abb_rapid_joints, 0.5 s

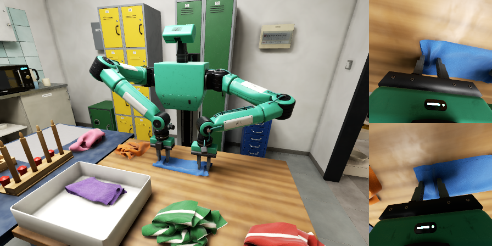R joints 104 5 -127 100 -80 53 -91, 500 31 15, 0 0 -100, 3 100 0, 34. L joints 75 52 -91 114 75 -82 62, 511 238 14, 1 1 -100, -3 -100 -1, 31. Torso joints 593. Base. Camera 1189 341 516, -89 -26 -38, -28 96 0
T_ROB_R: MoveAbsJ [104.4,5.1,-126.6,100.2,-80.0,53.2,-91.3], vmax, fine, tool0;
T_ROB_R: g_MoveTo 34.1;
T_ROB_L: MoveAbsJ [74.6,51.9,-91.4,113.8,75.0,-81.7,61.6], vmax, fine, tool0;
T_ROB_L: g_MoveTo 30.9;
Set_torso [593.5];
Set_base [0.0,0.0,0.0];

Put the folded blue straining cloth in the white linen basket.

T_ROB_R: MoveAbsJ [104.0,4.4,-126.4,99.4,-79.8,53.5,-91.3], vmax, fine, tool0;
T_ROB_R: g_MoveTo 27.0;
T_ROB_L: MoveAbsJ [74.3,51.3,-91.5,113.7,74.7,-81.6,62.1], vmax, fine, tool0;
T_ROB_L: g_MoveTo 25.3;
Set_base [0.1,0.0,0.0];
